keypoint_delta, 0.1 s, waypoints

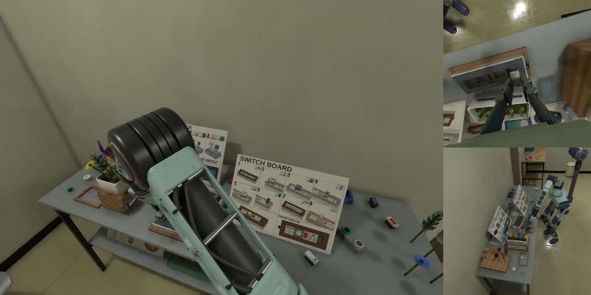R -247 653 506, 7 96 26, -95 -1 32, 21. Base. Camera 1536, 0 57 82, 100 0 0

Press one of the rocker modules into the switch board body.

R501502501480500507520500493 B500500500
